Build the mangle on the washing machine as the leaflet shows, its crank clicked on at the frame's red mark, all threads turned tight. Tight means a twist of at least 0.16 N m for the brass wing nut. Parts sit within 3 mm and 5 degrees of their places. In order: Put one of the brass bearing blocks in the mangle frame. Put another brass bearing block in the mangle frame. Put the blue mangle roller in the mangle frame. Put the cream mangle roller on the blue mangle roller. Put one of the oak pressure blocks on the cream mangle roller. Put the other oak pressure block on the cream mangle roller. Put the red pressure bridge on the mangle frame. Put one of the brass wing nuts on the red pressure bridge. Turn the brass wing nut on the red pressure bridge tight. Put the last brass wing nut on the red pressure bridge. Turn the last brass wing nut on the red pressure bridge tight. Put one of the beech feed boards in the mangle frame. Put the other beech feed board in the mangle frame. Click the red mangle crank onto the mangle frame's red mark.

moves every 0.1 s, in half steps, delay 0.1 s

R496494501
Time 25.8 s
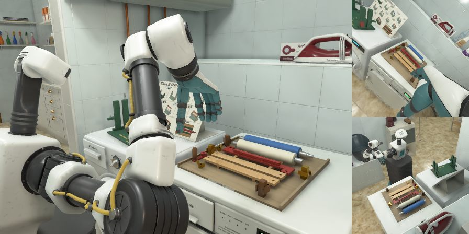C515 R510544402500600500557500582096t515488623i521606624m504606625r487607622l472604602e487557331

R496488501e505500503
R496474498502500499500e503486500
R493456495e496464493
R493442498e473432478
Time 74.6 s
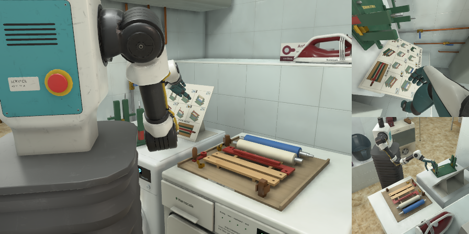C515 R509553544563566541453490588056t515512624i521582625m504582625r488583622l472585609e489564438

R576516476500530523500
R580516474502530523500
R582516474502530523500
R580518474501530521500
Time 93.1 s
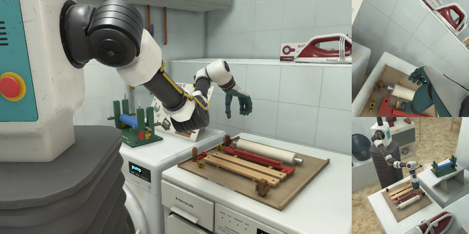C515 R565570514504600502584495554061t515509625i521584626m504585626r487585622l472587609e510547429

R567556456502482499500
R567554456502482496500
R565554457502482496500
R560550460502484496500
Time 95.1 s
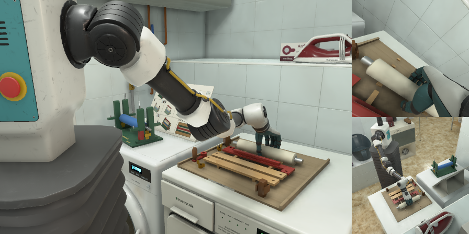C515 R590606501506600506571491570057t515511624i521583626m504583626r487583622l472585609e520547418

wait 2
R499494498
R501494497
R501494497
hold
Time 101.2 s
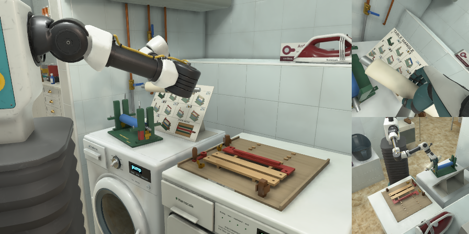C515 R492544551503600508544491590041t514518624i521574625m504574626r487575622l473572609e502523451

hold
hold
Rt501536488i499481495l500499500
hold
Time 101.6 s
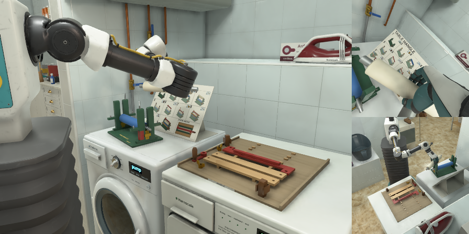C515 R489544551504600508544491590041t515518624i522574625m504574626r487575622l473572609e501523451

R492490501500502500500
R476490511500506500500
R461492519500510500500
R453494523500510500500
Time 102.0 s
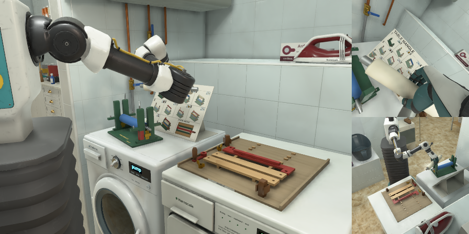C515 R489544552504600508546491589041t515518624i521574625m504574626r487575622l473572609e496530454

R455492523500510498500
R448492526502514498500
R431492535502520500500
R417492544500524500500
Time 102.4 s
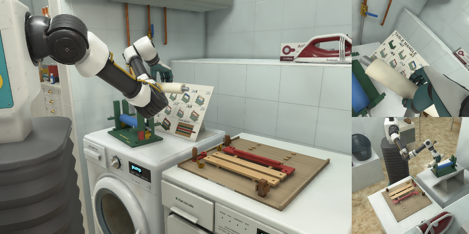C515 R479544558505600507553491584041t515518624i521574625m504574626r487575622l473572609e473544468

R408492550500526500500
R406492552500526500500
R408492552502526500500
R409490549502526500500
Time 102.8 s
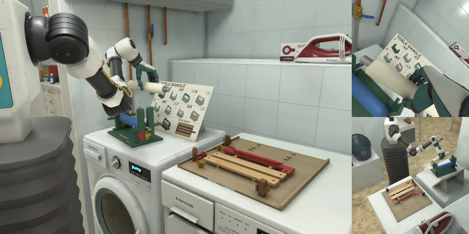C515 R461545569505600506568492573041t515518624i521574625m504574626r487575622l473572609e442544482

R409490549502526500500
R426490540502520498500
R461490517
hold
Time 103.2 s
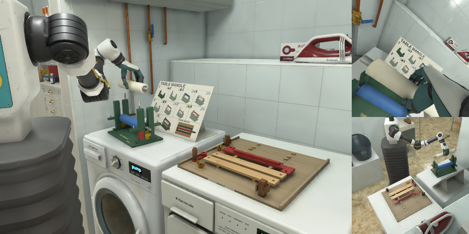C515 R444545579506600505579492561041t515518624i521574625m504574626r487575622l473572609e422533489

hold
hold
hold
R496534499
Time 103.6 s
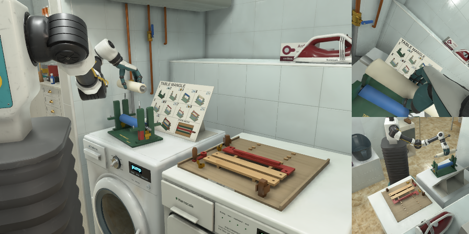C515 R441545580507600505580491559041t515518624i521574625m504574626r487575622l473572609e421533490

R496574499500498500500t502536488
R499584496
R502564498500498500500
R501552496
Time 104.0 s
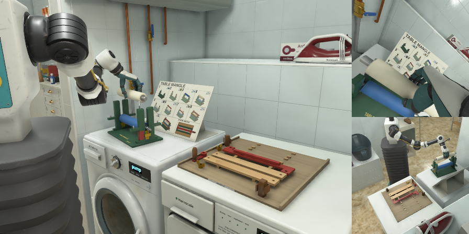C515 R441558581507600505579491560041t515518624i521574625m504574626r487575622l473572609e422538486

R499552494
R497558496
R495564497
R500554498
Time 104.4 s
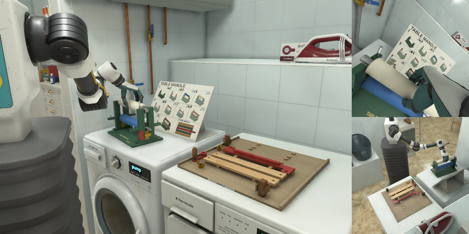C515 R441572580507600505579491560041t515518624i521574625m504574626r487575622l473572609e422542484

R500532498
R499508496
hold
hold
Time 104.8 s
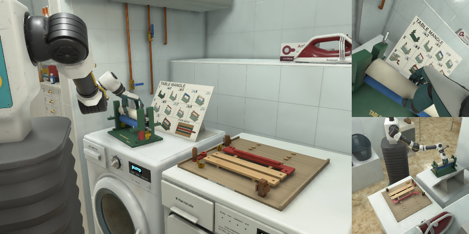C515 R441582581507600505579491560041t515518624i521574625m504574626r487575622l473572609e423544482

hold
hold
hold
hold
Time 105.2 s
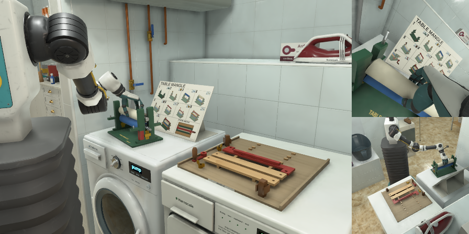C515 R441582580507600505579491561041t515518624i521574625m504574626r487575622l473572609e423544482

hold
hold
hold
hold
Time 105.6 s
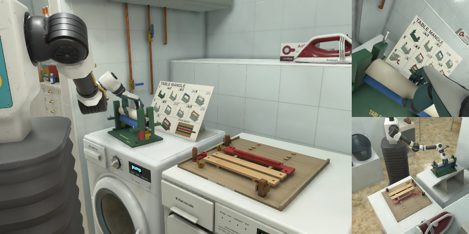C515 R441582580507600505579491561041t515518624i521574625m504574626r487575622l473572609e423544482

hold
hold
hold
R498496498t501530492i499485497m500491498r500497500l499499500
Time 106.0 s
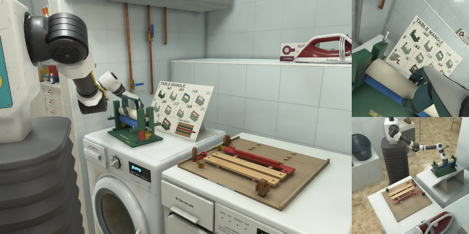C515 R441582580507600505579491561041t515518624i521574625m504574626r487575622l473572609e423544482

Rt500512498i500494499m500497499r500499500
Rt500499500i500501500m500501500r500501500l500501500
R499496496t500497500i500503500m500503500r500503500l500503500
Rt500496500i500505500m500505500r500505500l500505500
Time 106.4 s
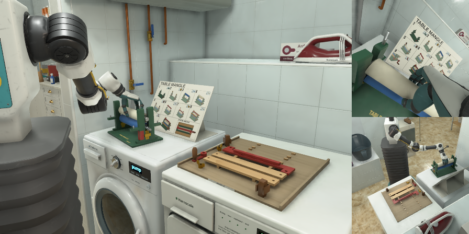C515 R441582581507600505579491561043t515517625i521574626m504575626r487575622l473572609e422544482

Rt500490499i500512499m500511499r500510500l501511500
Rt500492500i500507500m500507500r500507500l500509500
Rt500496500l500506500
R499494496t500501500l499504500
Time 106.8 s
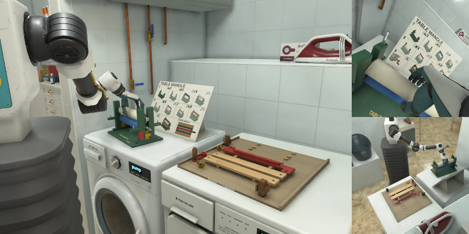C515 R441581581507600505579491560059t515509624i521584625m504583625r487583622l473581610e422544482

R497470494
R495442495
R495414495
R495402495
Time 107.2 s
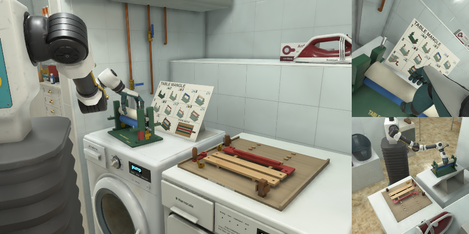C515 R441578580507600505579491560061t515508624i521584626m504585626r487585622l472587610e422543483

R497392496
R501392496m500500499
R517402491500502500500
R535422481500506500500
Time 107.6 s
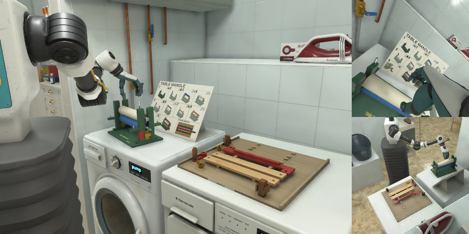C515 R441557580507600505579491560061t515509624i521584626m504585626r487585622l472587610e422537487

R562454470500508502500
R588480459501512504500
R601496455501514504500
R603496454502514502500
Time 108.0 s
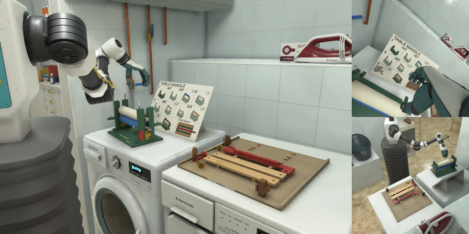C515 R453544575506600505583492556061t515509624i521584626m504585625r487585622l472587610e430537488

R598496455502512502500
R597496454500512502500
R597494454500514502500
R599494455500514502500
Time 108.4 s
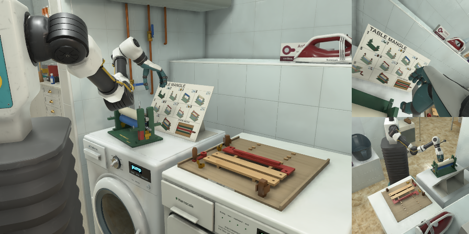C515 R476544565504600506588494547061t515509624i521584626m504585625r487585622l472587610e448541483

R599496455501514504500
R599496455503514504500
R599496455502512502500
R599496453500512502500
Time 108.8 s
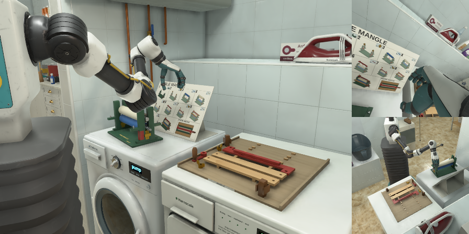C515 R498544556502600507593495538061t515509624i521584626m504585625r487585622l472587610e469539475

R597500454500514502500
R598506455502514502500
R594522458502512502500
R590538459501512504500
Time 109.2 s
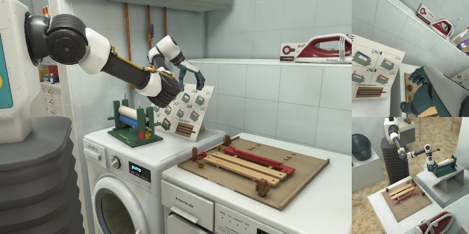C515 R519546547501600507596497529061t515509624i521584626m504585625r487585622l472587610e491531462

R577556463501510504500
R569568469502510502500
R562578472500508500500
R558584473500508500500
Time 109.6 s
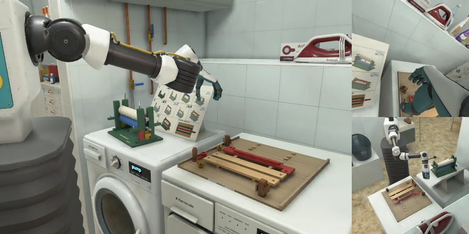C515 R535556540500600508598499522061t515509624i521584626m504585625r487585622l472587610e504519449

R554586474500508502500
R556588471502508502500
R556586473502508500500
R554582474500508500500
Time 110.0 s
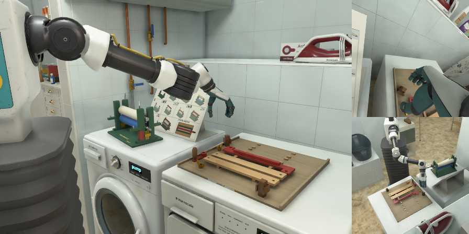C515 R550577534499600509599500515061t515509624i521584626m504585625r487585622l472587610e502525447

R529554482
R507518493
hold
hold
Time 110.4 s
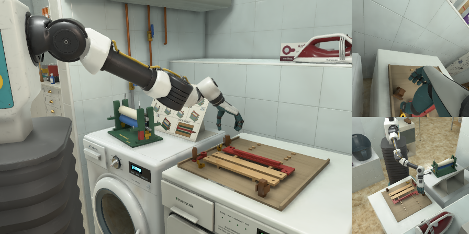C515 R558589531498600508599501512061t515509624i521584626m504585625r487585622l472587610e497533450

hold
hold
hold
R495494497
hold
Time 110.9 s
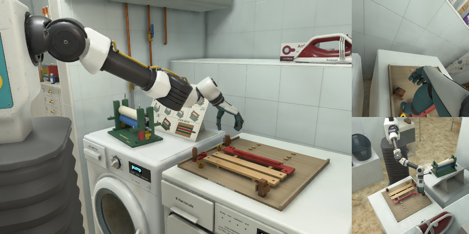C515 R558589531499600509599500512061t515509624i521584626m504585625r487585622l472587610e496533450

R495494497
hold
hold
Rt500506500i500495500m500495500r500495500l500496500
hold
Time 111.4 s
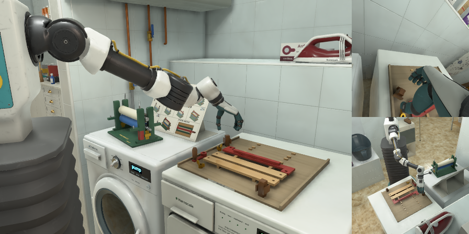C515 R558589531499600509599500512061t515509624i521584626m504584625r487585622l472587610e497533450

Rt500505500i500495500m500495500r500495500
Rt500504500i500496500m500495500r500496500l500497499
Rt500508499i500496499m500498500l500496500
Rt500502500i500498500m500498500l500498500
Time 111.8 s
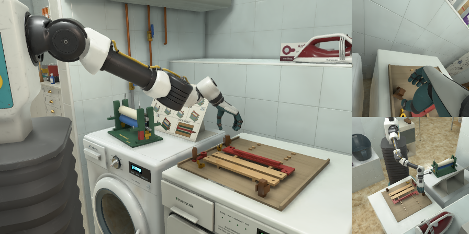C515 R558589531499600509599500512047t515516624i521578626m504577625r487578622l473581609e497533450

Rt500508499i500495499m500498500l500499500
Rt500498500i500500501m500499500l500499500
R498506500i500501500
R497528505502498500500t500496501
R495546507502496500500
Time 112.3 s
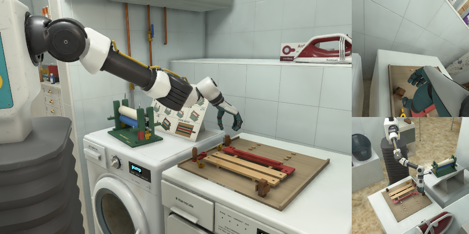C515 R558589531499600509599500512042t515519624i521575626m504576625r487578622l473579609e496533451

R495550505
R494542501
R496534499
R497522496
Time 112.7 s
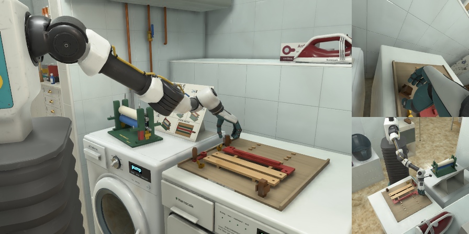C515 R558600533499600509599500514044t515517625i521576625m504576625r487578622l473579609e489538457

R495508497500500500500
hold
hold
hold
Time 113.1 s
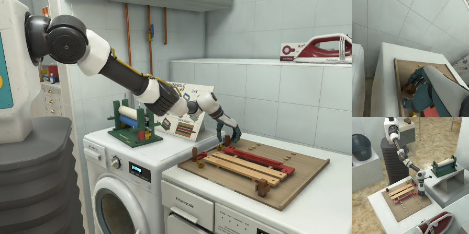C515 R558604533498600509599500514044t515517625i521576625m504576625r487577622l473579609e486539460

hold
R497494494
R497492492
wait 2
R495496497
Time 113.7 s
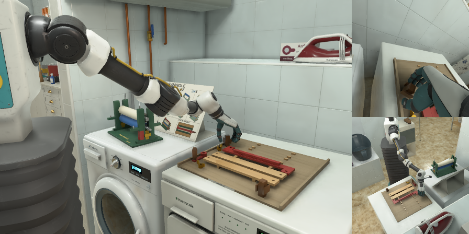C515 R558604533498600509599500514044t515517625i521576625m504576625r487577622l473579609e487539459

hold
Rt500506500i500496500m500496500r500495500l500496500
hold
Rt500505500i500496500m500496500r500494500l500496500
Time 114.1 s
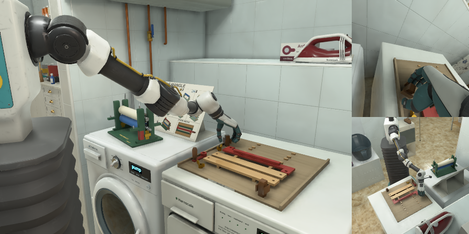C515 R558604533498600509599500514042t515519625i521575625m504575625r487576622l473578609e486539459

Rt500505500i500496500m500496500r500494500l500496500
Rt500504500i500496500m500496500r500494500l500496500
Rt500505499i500496500m500496500r500494500l500496500
Rt500505499i500496500m500496500r500494500l500495500
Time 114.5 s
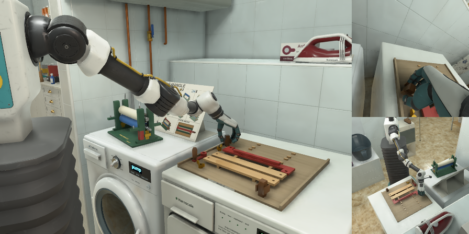C515 R558604533498600509599500514029t515525625i521570625m504569625r487568622l473572609e486539459

Rt499500500i500501500m500501500r500497500l500495500
Rt500507498i500497499m500499499
Rt501514496i500493498m500497499r500501500
Rt502520494i500490497m500494498
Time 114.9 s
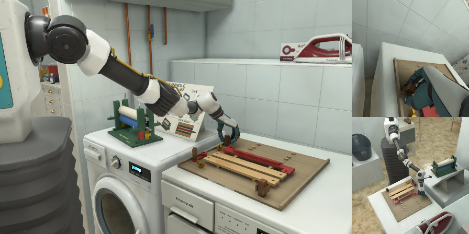C515 R558604533498600509599500514028t515526624i521569625m504569625r487563622l473567609e486539459

Rt502517495
R497484496i499489497
R497464494
R497442494m500494498
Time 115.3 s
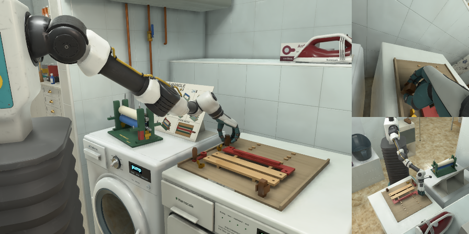C515 R558603533498600509599500514025t515529624i521568625m504569625r487564622l473566609e487539459

R495420495
R493406497500498502500
R488398502498496502500
R481396506499492504500
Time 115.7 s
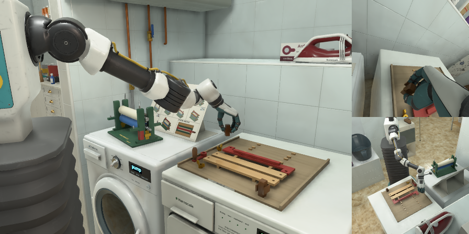C515 R557588533498600509599500514025t515529624i520568625m504568625r487564622l473566609e496533451

R472394511497488507500
R462394515495484507500
R455396519496480509500
R449404520496476511500
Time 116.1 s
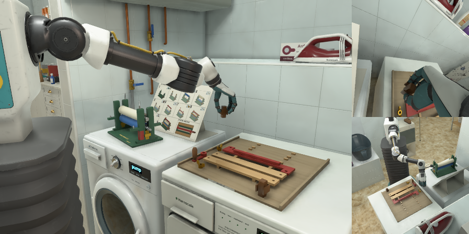C515 R552567536494600507597504522025t516529624i520568625m504568625r487564622l473566609e505517448

R443408523496472511500
R437412524496470511500
R431418525496468511500
R429422525498464511500
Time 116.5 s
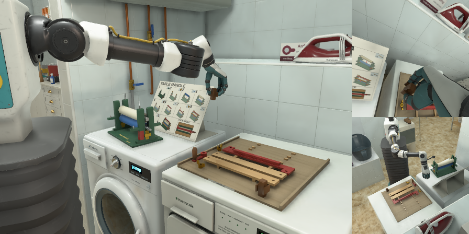C515 R542550540487599503592511538025t516529624i520568625m504568625r487564622l473566609e506509450

R429430523498464509500
R429434521498464509500
R427440522499462508500
R430446519499462506500
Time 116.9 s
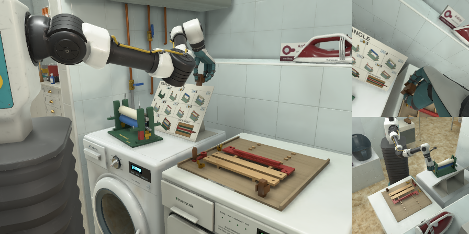C515 R525532547479598495576519562025t516529624i520568625m504568625r487564622l473566609e498515461

R434452516501462506500t500516495
R434458514501464506500
R435462512503462506500
R437468512503462504500
